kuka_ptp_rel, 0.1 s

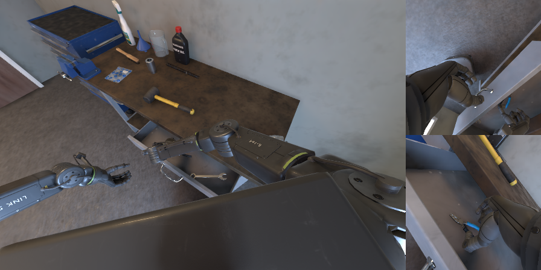R joints 54 -9 -108 62 26 -81 119, 460 95 816, 1 0 -100, 91 -42 1, 29, tips 13 11 90, 13 68 91, 6 36 62, -8 34 55, -18 33 50. L joints 55 83 -99 117 -95 35 -29, 357 279 908, 41 -78 -48, 35 -35 87, 34, tips 13 -16 104, 17 -62 105, 4 -63 105, -11 -63 102, -23 -65 92. Torso joints 845. Camera 119 -11 1499, 50 -11 -86, -21 -98 0

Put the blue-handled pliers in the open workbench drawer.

R: PTP_REL {A1 3.70, A2 -1.20, A3 -1.84, A4 0.54, A5 4.45, A6 0.08, A7 0.75}
R: GRIP(28.7)
L: PTP_REL {A1 -0.03, A2 0.00, A3 -0.02, A4 -0.01, A5 -0.01, A6 -0.05, A7 -0.02}
